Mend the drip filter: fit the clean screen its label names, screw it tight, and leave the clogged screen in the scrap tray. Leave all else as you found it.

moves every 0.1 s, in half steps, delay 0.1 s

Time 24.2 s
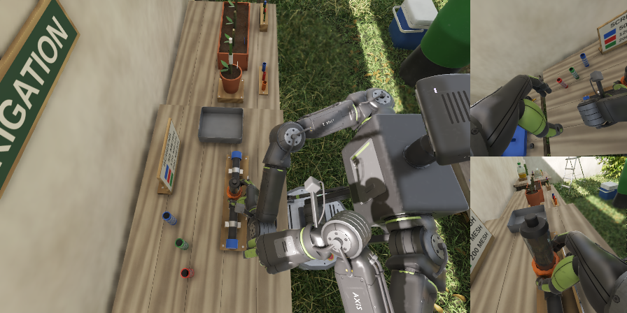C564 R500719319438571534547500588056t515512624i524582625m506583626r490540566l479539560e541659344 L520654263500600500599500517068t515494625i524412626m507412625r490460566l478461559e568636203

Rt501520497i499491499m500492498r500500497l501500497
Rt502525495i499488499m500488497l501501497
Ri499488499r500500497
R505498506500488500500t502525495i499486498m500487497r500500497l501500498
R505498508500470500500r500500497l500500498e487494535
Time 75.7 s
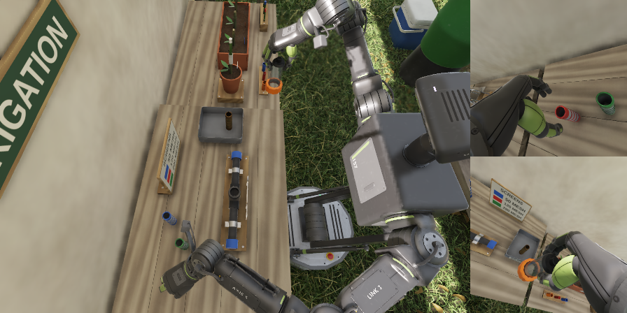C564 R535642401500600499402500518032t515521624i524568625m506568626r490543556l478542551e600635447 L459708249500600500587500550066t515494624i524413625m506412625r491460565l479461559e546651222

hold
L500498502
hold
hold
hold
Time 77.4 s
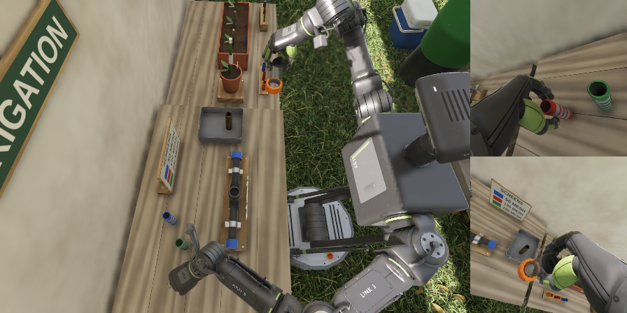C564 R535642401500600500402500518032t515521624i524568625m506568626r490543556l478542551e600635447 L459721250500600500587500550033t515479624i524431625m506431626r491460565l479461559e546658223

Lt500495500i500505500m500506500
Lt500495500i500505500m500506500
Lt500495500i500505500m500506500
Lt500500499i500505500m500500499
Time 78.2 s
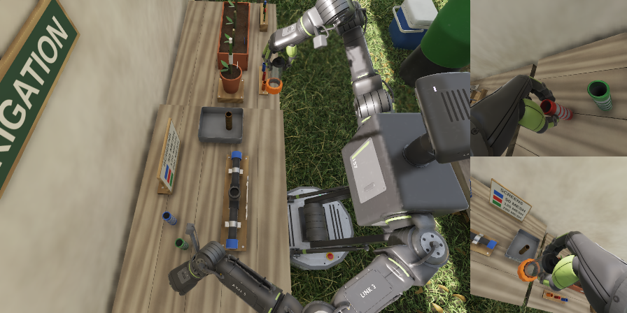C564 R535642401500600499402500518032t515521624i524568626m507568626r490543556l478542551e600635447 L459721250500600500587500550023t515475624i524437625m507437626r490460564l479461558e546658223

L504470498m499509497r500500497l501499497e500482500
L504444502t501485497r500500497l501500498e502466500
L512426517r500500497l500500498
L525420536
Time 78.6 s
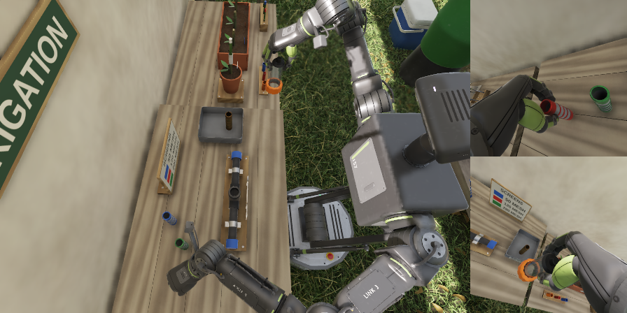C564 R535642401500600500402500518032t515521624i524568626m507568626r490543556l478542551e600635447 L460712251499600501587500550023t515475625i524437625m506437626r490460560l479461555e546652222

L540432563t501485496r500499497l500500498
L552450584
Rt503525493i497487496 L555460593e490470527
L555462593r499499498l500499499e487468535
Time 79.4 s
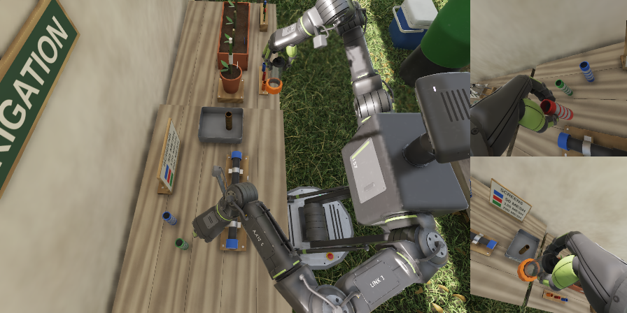C564 R535642401500600499402500518032t516521624i523569626m507568626r490543556l478542551e600635447 L482692288499600500587500550023t515475624i524437625m506437626r490458556l478459552e543639234

L552474584e487474557
L547484574
L540498563
L535506555
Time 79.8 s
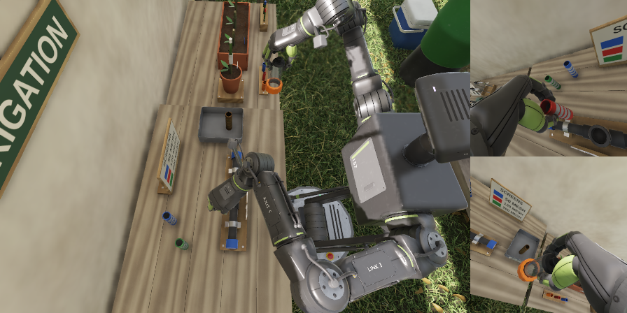C564 R535643401500600499402500518032t516521624i523569626m507568626r490543556l478542551e600635447 L492688305499600500587500550023t515475624i524437625m506437626r490457556l478459551e541635245

L533514551
L533518549
L528516544
L523512536
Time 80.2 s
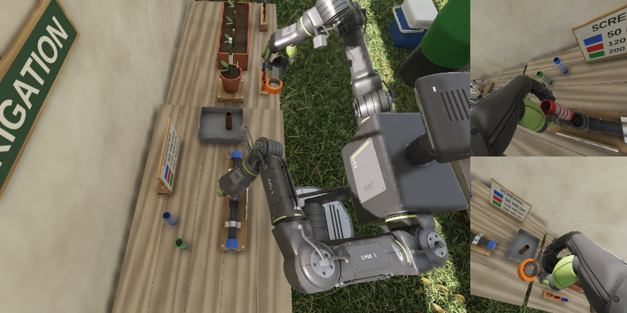C564 R535643401500600499402500518032t516521624i523569626m507568626r490543556l478542551e600634447 L498692316500600500587500550023t515475624i524437625m506437626r490457556l478459551e538637254

Rt501526493 L514506521
hold
hold
hold
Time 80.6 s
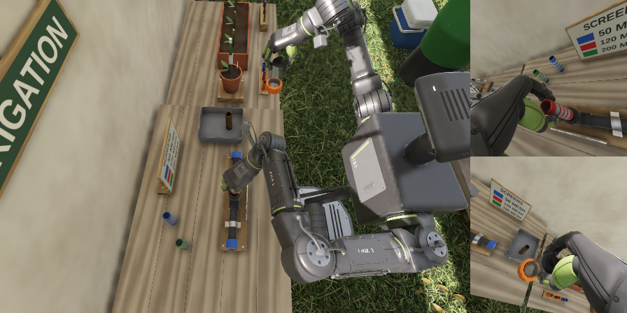C564 R535642401500600499402500518032t516521624i523569626m507568626r490543556l478542551e600634447 L499693319500600500587500550023t515475624i524437625m506437626r490457556l478459551e538638256

L504498498
hold
L504502498498500502500
L504510498494500505500e499498510
L506518497494500505500e499498512
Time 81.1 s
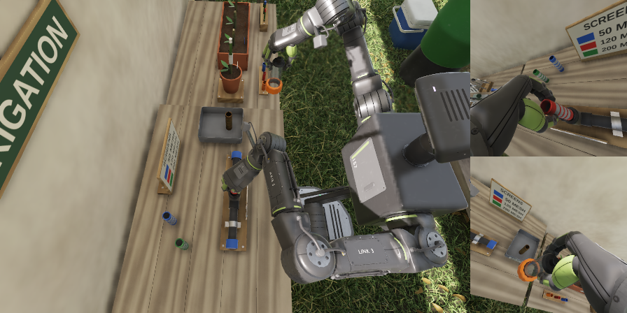C564 R535642401500600499402500518032t516521624i523569626m507568626r490543556l478542551e600634447 L500695318498600499587502549023t515475624i524437625m506437626r490457556l478459551e538638257

L504520498
L502520498
L502518498
L502514498
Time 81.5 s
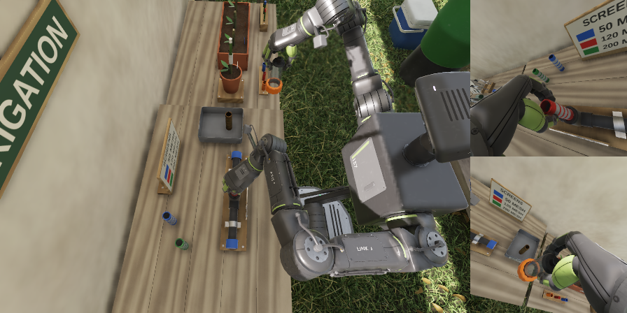C564 R535643401500600499402500518032t516521624i523569626m507568626r490543556l478542551e600634447 L500699318497600497587504550023t515475624i524437625m506437626r490457556l478459551e537639258

hold
hold
hold
Lt501493498i499504499m500504498
Lt500499500i500501500m500501500
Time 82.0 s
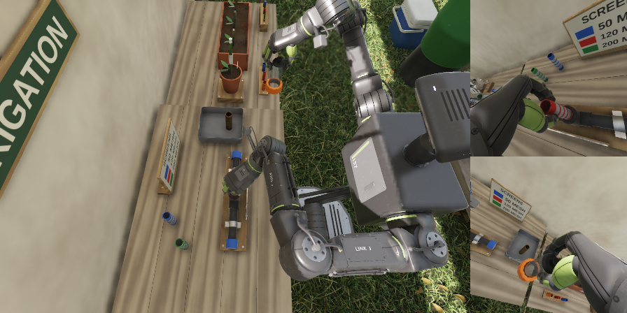C564 R535642401500600499402500518032t516521624i523569626m507568626r490543556l478542551e600634447 L500700318497600497587504550024t515476624i524437625m506437626r490457556l478459551e537640258

Lt500502500i500498500m500498500
Lt500504500i500495500m500496500
Lt500509500i500487500m500487500r500501502l500501502
Lt500520500i500477500m500476499r500503503l501503503
Lt500519500i500477500m500476499r500502506l501501505
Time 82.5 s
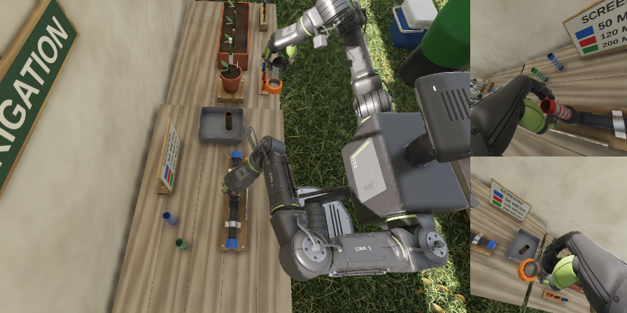C564 R535643401500600499402500518032t516521624i523569626m507568626r490543556l478542551e600634447 L500700318497600497587504550040t515483625i524427626m506427626r490458557l478460552e537640258

Lt500512499m500485499r500501504l500500503
Lm500495500l500500502
Rt500525493i499488497 Lt500501500r500500502l500500502
hold
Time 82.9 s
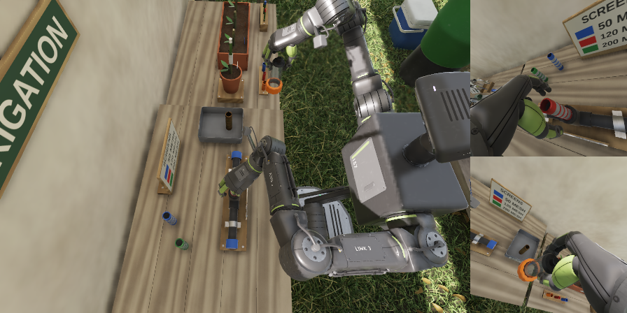C564 R535642401500600499402500518032t516521624i523569626m507568626r490543556l478542551e600634447 L500700318497600497587504550075t515498624i524408626m506408625r490460562l478461556e537640258

Lr500500502l501500502
Lr500500502
Lr500500502l500500502
L502486498r500500502l500500501
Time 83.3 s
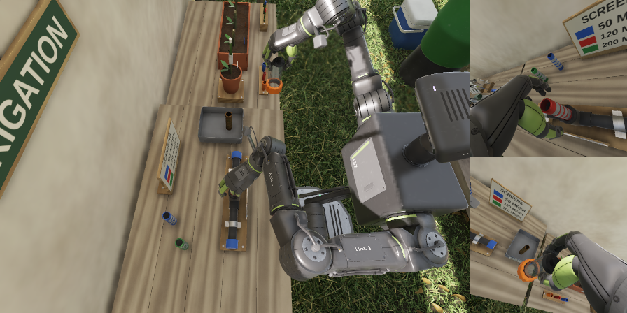C564 R535642401500600499402500518032t514521624i524568626m507568626r490543556l478542551e600634447 L500700318497600497587504550075t515498624i524408626m506408626r490460564l479461559e537640258

Rt503525492m499487495 L502462498
L505438491
L508424481500502500500
L516424458500508500500
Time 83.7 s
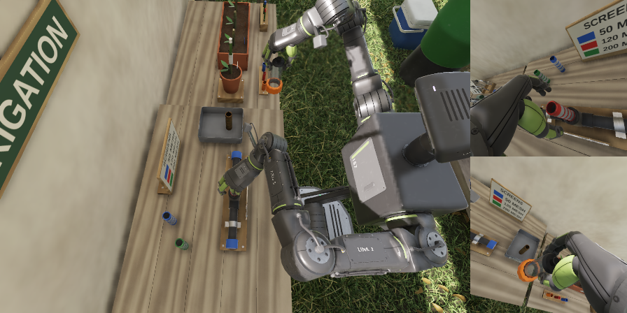C564 R535643401500600499402500518032t515522624i524568626m506568626r490543556l478542551e600634447 L500691318497600497587504549075t515498624i524408626m506408626r490460566l479461559e539634256

L526434431502512498500e527464423
R496498482 L532442413502514498500e535470404
R486500459 L534444409502516498500e543478400
R476502432502502500500 L534446409500516498500
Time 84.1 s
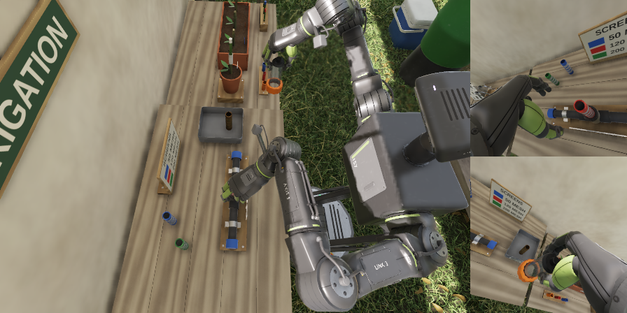C564 R534643399500600499402500518032t515522624i524569626m506568626r490543556l478542551e598632446 L506677303498600499591503541075t515498624i524408626m506408626r490460566l479461559e546628236

R466504411502504500500 L532444409500516498500
R458506397500504502500e443436447 L532446411500516498500
R458506393500504502500e440434437 L534446411500516498500
R460504393500504500500e437440429 L534446411500516498500
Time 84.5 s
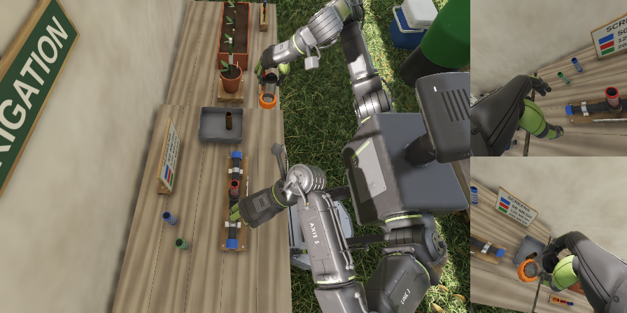C564 R525644377500600501402500521032t515522624i524569626m506568626r490543556l478542551e586618435 L513664281499600499596502528075t515498624i524408626m506408626r490460566l479461559e559628216

R460504393500504500500e437448421 L534446413502516498500
R458506393500504502500e438454413 L529454425502514498500
R458506395e440462411 L521466446500510498500
R458508397500504500500e443470407 L513478469498506498500
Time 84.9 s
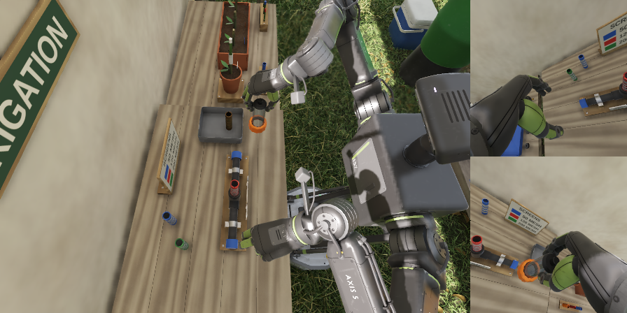C564 R516646356500600501403500523032t515522624i524569626m506568626r490543556l478542551e572608416 L519656266499600500598500519075t515498624i524408626m506408626r490460566l479461559e572631203

R459512401498504500500e447480404 L505490489
R464520413 L502496500500500500500
R474526432500502502500
R481534449
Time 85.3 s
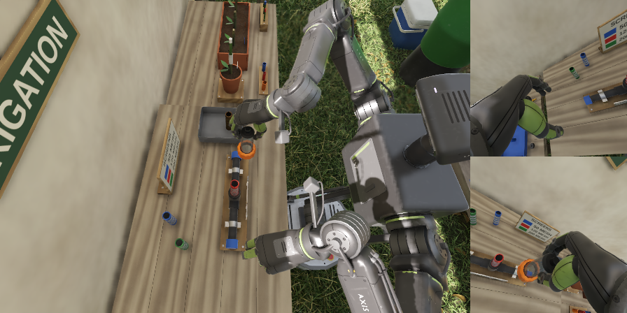C564 R507650336501600501403500525032t515522624i524569626m506568626r490543556l478542551e562606398 L519654263500600500599500517075t515498624i524408626m506408626r490460566l479461559e573631202

R484542457
R484546459t503525494i498487496
R484548459
R487544463
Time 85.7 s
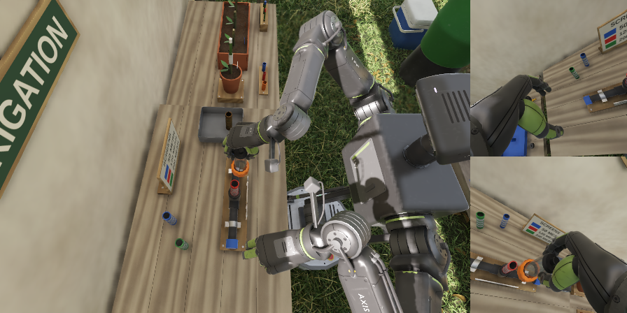C564 R503659325500600502403500526032t515521624i524568626m506568626r490543556l478542551e555609389 L520654263500600500599500517075t515498624i524408626m506408626r490460566l479461559e573631202

R489538469
R494526480
R497510492
hold
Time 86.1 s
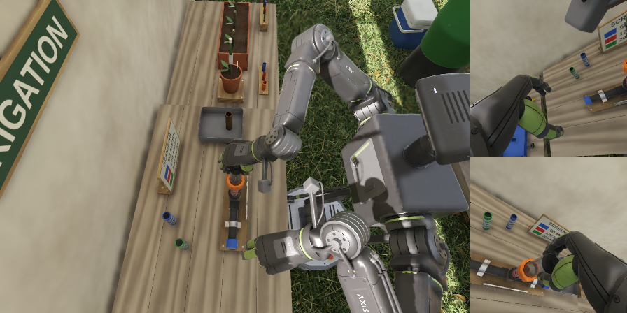C564 R500667319500600502403500526032t516521624i524568625m506568626r490543556l478542551e552611384 L519654263500600500599500517075t515498624i524408626m506408626r490460566l479461559e573631202

hold
hold
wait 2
R503498506
L502498504
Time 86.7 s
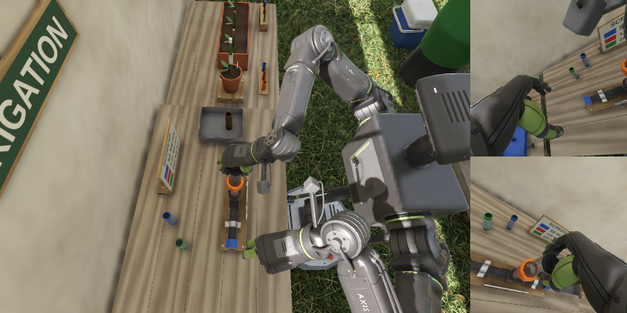C564 R500667319500600501403500526032t516521624i524568625m506568626r490543556l478542551e552611384 L520654263500600500599500517075t515498624i524408626m506408626r490460566l479461559e573631202

R503496506
hold
hold
R502508504
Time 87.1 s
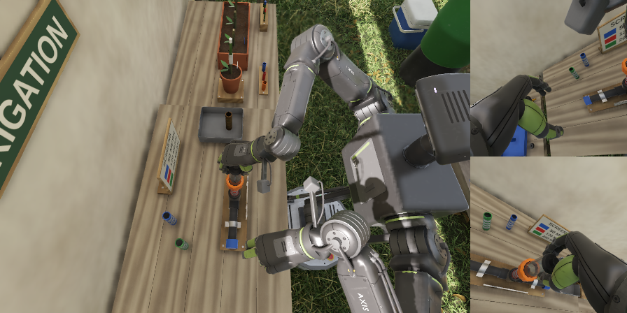C564 R500667320500600501403500526032t516521624i524568625m506568626r490543556l478542551e552611384 L520654263500600500599500517075t515498624i524408626m506408626r490460566l479461559e573631202

R502522504
R502532504
R502534502e494508499
R502538502e492510497
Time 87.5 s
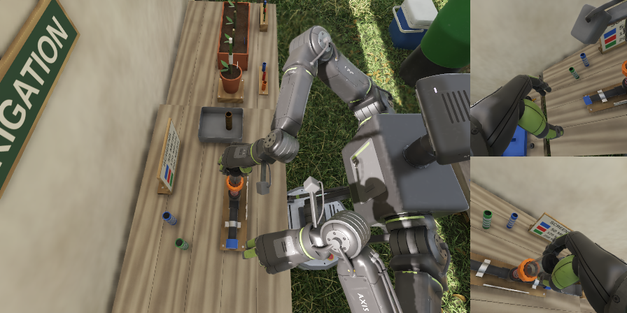C564 R500672320500600501403500526032t516521624i524568625m506568626r490543556l478542551e551613385 L520654263500600500599500517075t515498624i524408626m506408626r490460566l479461559e573631202

R502546502e490516497
R502558502e484522497
R502566502e482526496
R502560502t501526493
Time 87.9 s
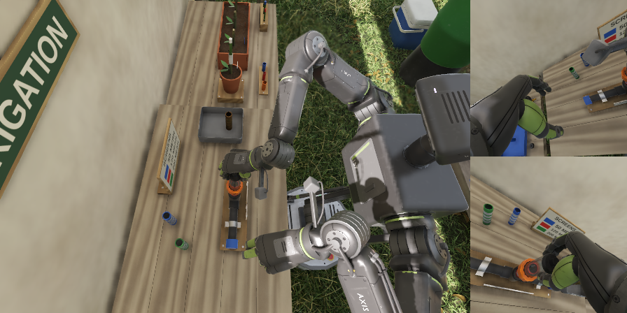C564 R500686320500600501403500526032t516521624i524568625m506568626r490543556l478542551e548617384 L520654263500600500599500517075t515498624i524408626m506408626r490460566l479461559e573631202

R504550502
R504536502
R502526502
R502520502
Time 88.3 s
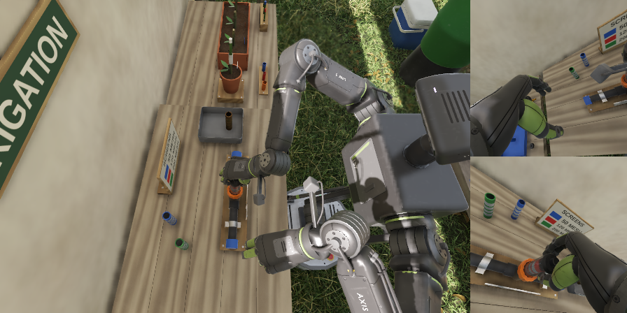C564 R500694320500600501403500526032t515521624i524568625m506568626r490543556l478542551e545621383 L520654263500600500599500517075t515498624i524408626m506408626r490460566l479461559e573631202

R502518502
R502510504
hold
hold
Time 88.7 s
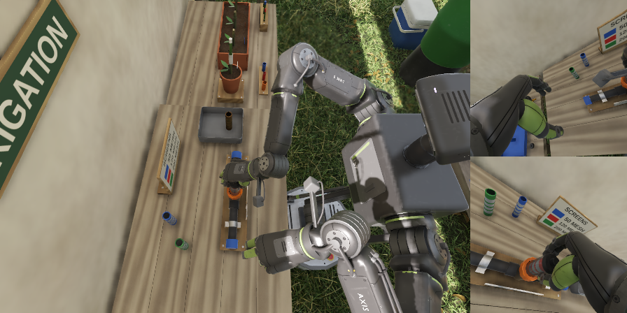C564 R500697320500600501403500526032t515521624i524568625m506568626r490543556l478542551e545623382 L520654263500600500599500517075t515498624i524408626m506408626r490460566l479461559e573631202

R502500502t501513497i499494498m500494498
Rt500499500i500499500m500499500
Rt500498500i500502500m500502500
Rt500496500i500504500m500504500
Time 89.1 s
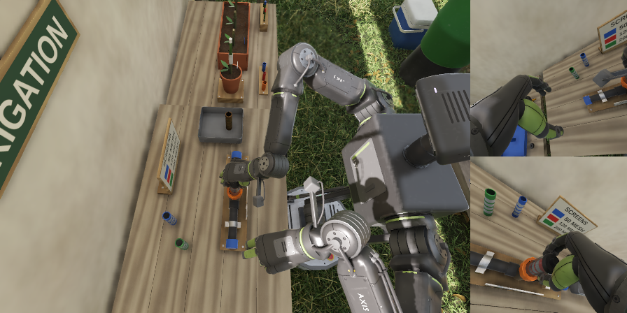C564 R500698320500600501403500526035t515519624i524569625m506569626r490543556l478542551e545623382 L520654263500600500599500517075t515498624i524408626m506408626r490460566l479461559e573631202

Rt500492500i500511500m500512500r500499502l500499501
Rt500481499i499522499m500523499r500500504l501498505
Rt500485500i500518500m500518499r500499504l500499503
Rt500492500i500510500r500497504l501498503
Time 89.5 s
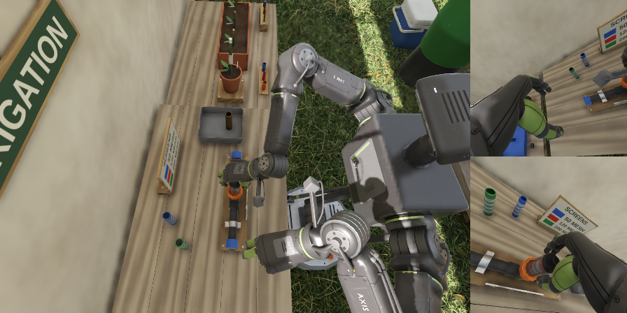C564 R500698320500600501403500526072t515503624i524590625m506590625r490543559l478540555e545623382 L520654263500600500599500517075t515498624i524408626m506408626r490460566l479461559e573631202

Ri500502500m500502500r500497504l501498503
Rr500499505
hold
Rr500500502l500500502
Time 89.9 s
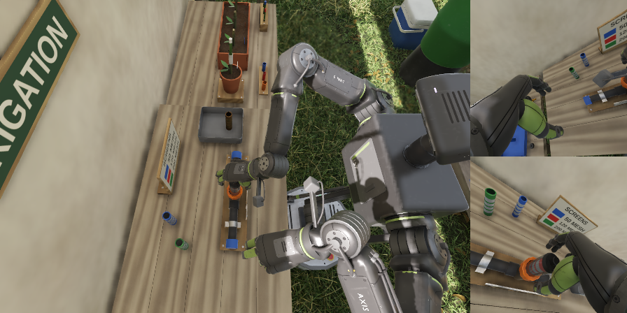C564 R500698320500600501403500526075t515502624i524591625m506592625r490540564l479538557e545623382 L520654263500600500599500517075t515498624i524408626m506408626r490460566l479461559e573631202

Rr500500501
Rr500500501
R502498504492504505500l500501501
R505500506481510510500
R507504507469520515500
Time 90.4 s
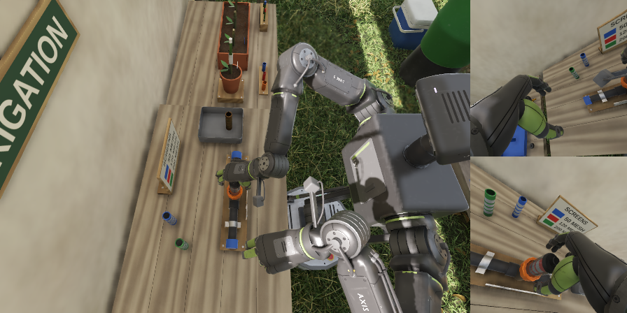C564 R500698320498600497404499528075t515502625i524591625m506592625r490540566l478539559e545623385 L520654263500600500599500517075t515498624i524408626m506408626r490460566l479461559e573631202

R507508509460528520500 L502498504
R507508507454530524500
R507508507450532525500
R507510507450532525500
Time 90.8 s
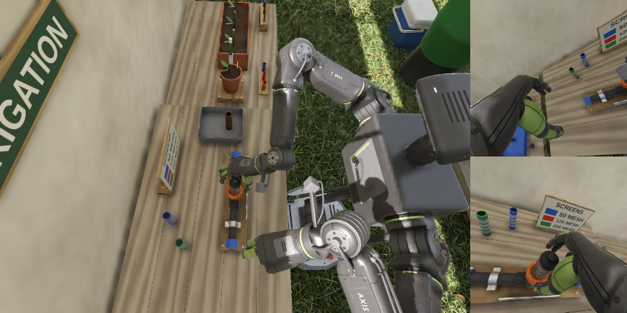C564 R500699320479593470412496547075t515502625i524591625m506592625r490540566l478539560e544628393 L520654264500600500599500517075t515498624i524408626m506408626r490460566l479461559e573631202

R507514505452530524500
R507532505460518520500
R504562504473500515500
R500570504485478509500e495556531
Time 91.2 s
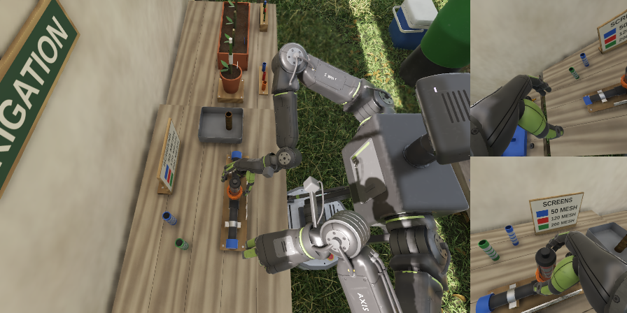C564 R500705320459575448421500562075t515502625i524591625m506592625r490540566l478539560e541640398 L520654263500600500599500517075t515498624i524408626m506408626r490460566l479461559e573631202

R497548506490458505500e513532553
R495524507496440502500e530528582
R494510505498424500500e543538598
R492504505500418500500e542532583
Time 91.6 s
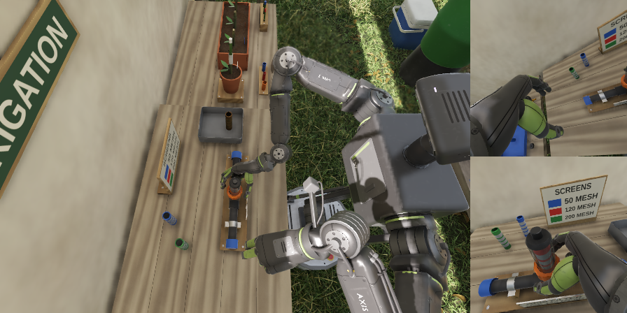C564 R500715320484571431403501523075t515502625i524591625m506592625r490540566l478539560e547648413 L520654263500600500599500517075t515498624i524408626m506408626r490460566l479461559e573631202

R492500505500420502500e524502538
R492498501498422502500e499460486
R490496497498426502500e479436442
R489494495498428502500e468440415
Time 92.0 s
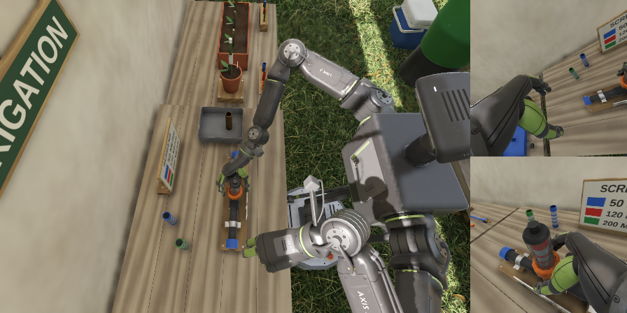C564 R500716320520571432404501472075t515502625i524592625m506592625r490540566l478539560e548642412 L520654264500600500599500517075t515498624i524408626m506408626r490460566l479461559e573631202

R491494493498424502500e461472399
R495498494500416500500e459514399
R499500494500418500500
R500500496500426500500
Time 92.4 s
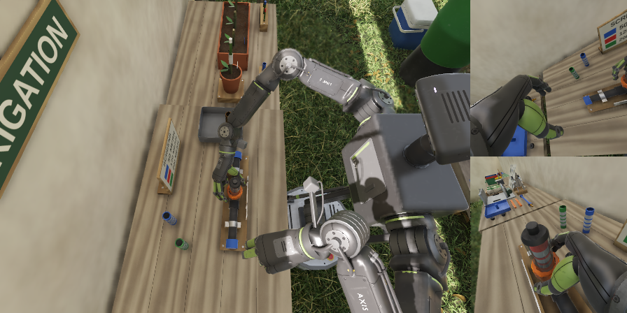C564 R499716320556571458441500420075t515502625i524592625m506592625r490540566l478539560e539643392 L519654263500600500599500517075t515498624i524408626m506408626r490460566l479461559e573631202

R502500496500442498500
R502498496500460498500
R502496500498478500500
R504496502
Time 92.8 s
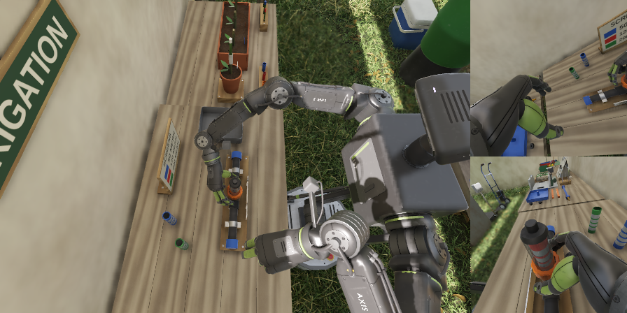C564 R499717320567571478468500405075t515502625i524592625m506592625r490540566l478539560e535654378 L519654263500600500599500517075t515498624i524408626m506408626r490460566l479461559e573631202

hold
hold
R502498502500500500500t500502500i500497500m500498500
Rt500504500i500494500m500495500
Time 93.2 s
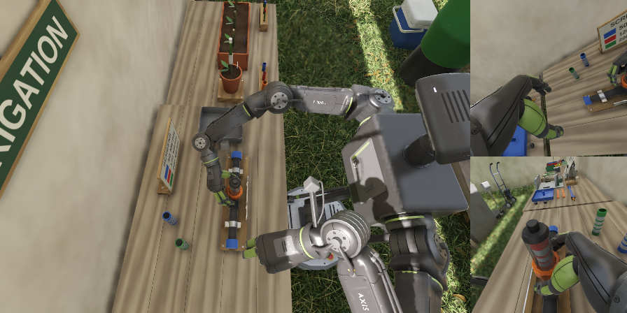C564 R500717320567571478470499405075t515502625i524591625m506592625r490540566l478539560e535654378 L520654264500600500599500517075t515498624i524408626m506408626r490460566l479461559e573631202

R502498502t500504500m500495500
Rt500504500i500494500m500495500
Rt500504500i500495500m500495500
Rt500504500i500495500m500495500
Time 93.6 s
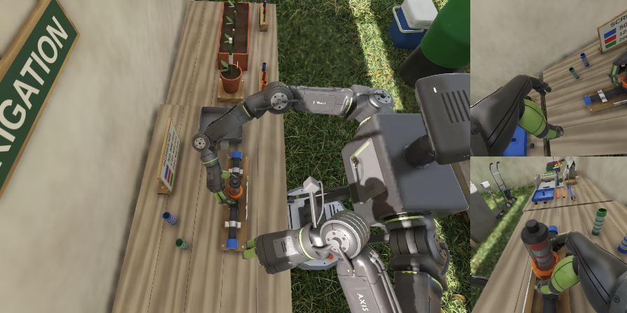C564 R500717320567571478470500405064t515507625i524584625m506586625r490540566l478539560e535654378 L519654263500600500599500517075t515498624i524408626m506408626r490460566l479461559e573631202

Rt500504500i500495500m500495500
Rt500504500i500495500m500495500
Rt500504500i499500500m500499500
Rt500506500i500497500m500497500
Rt501515498i499493499m500493498r500500497l501500498
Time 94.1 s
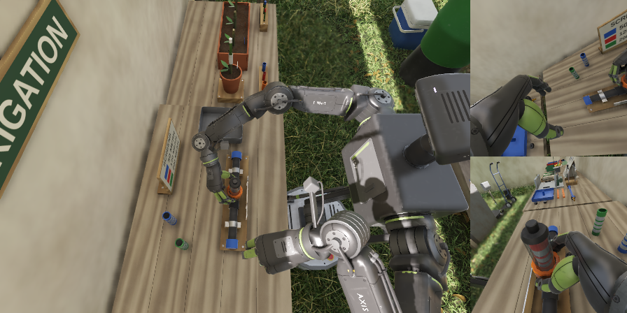C564 R500717320567571478470500405055t515511625i524580625m506581626r490540566l478539560e535654378 L520654263500600500599500517075t515498624i524408626m506408626r490460566l479461559e573631202

Rt501524496i499488498m500488497
Rt501524496i499487498m500488497r500500497l501500497
R502498504500514500500t501525496i499486498m500486497r500500497
R503498506500532500500r500500497l501500498
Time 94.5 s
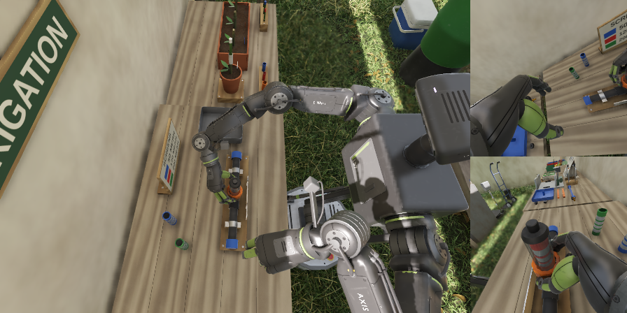C564 R500717320567571476467500406052t515512624i524579625m506580625r490540562l479539557e536652380 L519654263500600500599500517075t515498624i524408626m506408626r490460566l479461559e573631202

R505498508500552500500r500500497l500500498
R505498510500566500500r500500497l500500498
R507498509500574500500e533440577
R507498509500572502500t502526495r500501497l500501498e532454563
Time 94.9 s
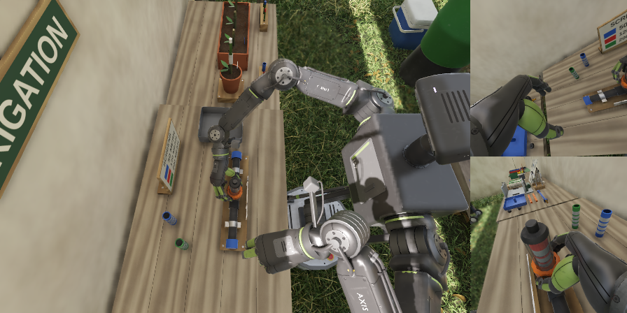C564 R500717320550570449428500430052t515512624i524578625m507580625r490540559l479539554e541640396 L520654264500600500599500517075t515498624i524408626m506408626r490460566l479461559e573631202

R509498507502570500500
R511500505500568500500
R512502503500564500500r499501499l500501498
R512502505502562500500e532622583
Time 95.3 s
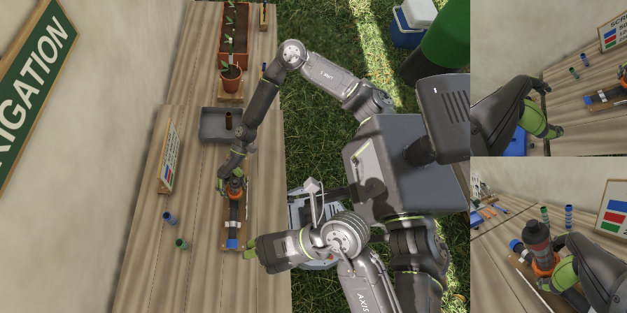C564 R500717320519570431403500474052t515513624i524579625m507580625r490541557l478541552e549648416 L519654263500600500599500517075t515498624i524408626m506408626r490460566l479461559e573631202

R512502505502562500500e522608542 Le498498502
R510502503500570500500t502524496i498485498r500502499e500570502
R510500501500578500500e474534462
R512500499498586500500e448496416
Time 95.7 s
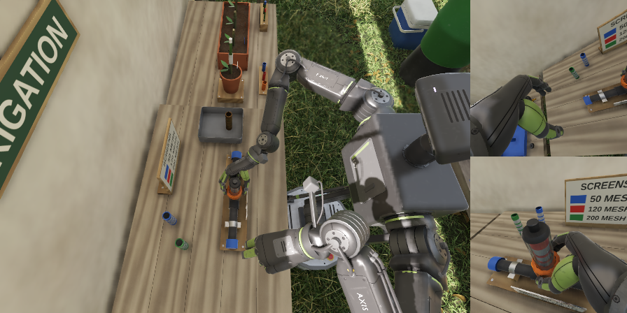C564 R500717320483572432403500525052t516513624i525579625m507581625r490543556l478541551e549663418 L520654263500600500599500517075t515498624i524408626m506408626r490460566l479461559e573631202

R512500497498592500500e434466371 Le498500502
R510498495500594502500e436480349
R509498493502598502500e453498338
R509498493500600502500e471500336
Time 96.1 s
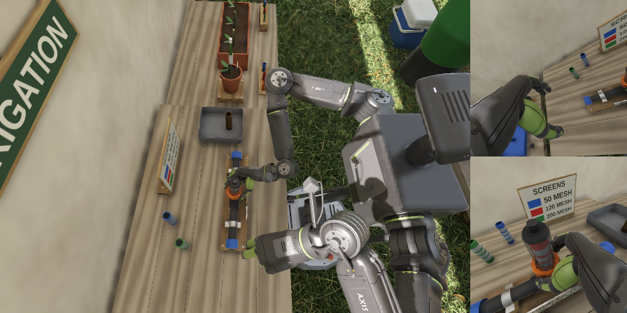C564 R500717320443571459442500581052t516512624i524578625m507579625r490543556l478541551e537659389 L519654263500600500599500517075t515498624i524408626m506408626r490460566l479461559e573631202

R507496491500600502500e488506348
R505498491502596500500e504512365
R505498491502594500500e516490370 Le500502500
R503498492500586500500e525472381
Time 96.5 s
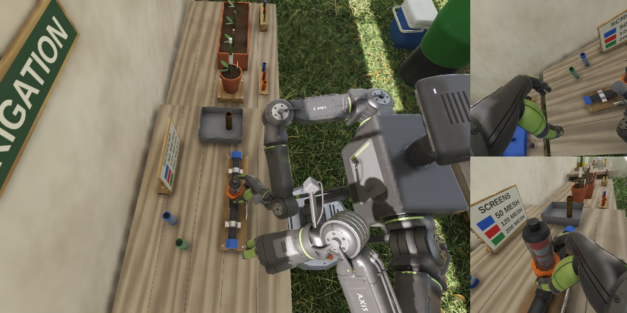C564 R500718320430571508511499599052t516512624i524578625m507579625r490543556l478541551e536659358 L520654263500600500599500517075t515498624i524408626m506408626r490460566l479461559e573631202

R501496494500570500500e527480405
R502496496500548500500
R502496498500524500500
hold
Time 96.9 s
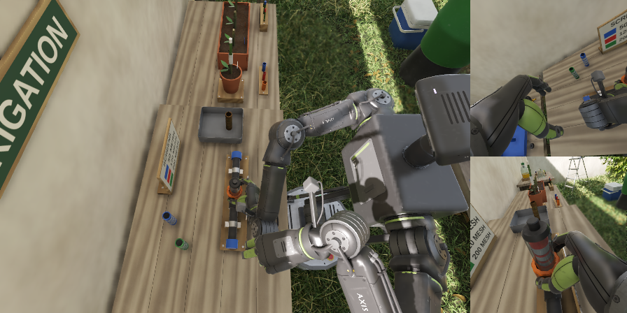C564 R500718320438571534547500588052t516512624i524578625m506579625r490543556l478541551e540657344 L519654263500600500599500517075t515498624i524408626m506408626r490460566l479461559e573631202

hold
hold
R502496502500498500500t501515498i499493499m500493498
R502496502500496500500t500501500i500499500m500499500
R504496502500492500500t500498500i500502500m500502500
